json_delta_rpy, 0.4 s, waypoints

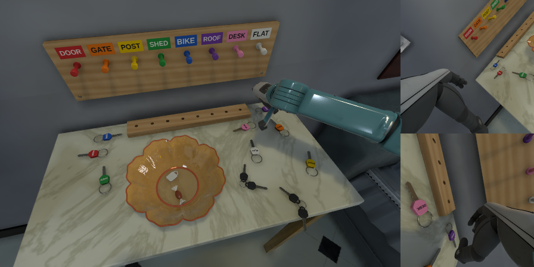R 632 -356 67, 27 -50 -82, 95 27 15, 21, tips 16 22 106, 17 71 108, 6 44 74. L 451 399 241, -1 1 -100, -99 15 1, 96, tips 15 12 123, 21 -106 124, 4 -106 125. Base. Head -13 49. Camera 175 -17 504, 64 -14 -75, -22 -98 0

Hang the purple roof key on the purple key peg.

{"right": {"position": {"x": 31.9, "y": -26.7, "z": -30.6}, "rotation": {"roll": 2.5, "pitch": 9.5, "yaw": -8.5}, "thumb": {"thumb_x": 0.1, "thumb_y": -0.4, "thumb_z": -0.3}, "index": {"index_x": 0.0, "index_y": 0.5, "index_z": 0.2}, "middle": {"middle_x": 0.1, "middle_y": 0.1, "middle_z": 0.2}}, "left": {"position": {"x": 0.3, "y": 0.0, "z": -0.3}}}
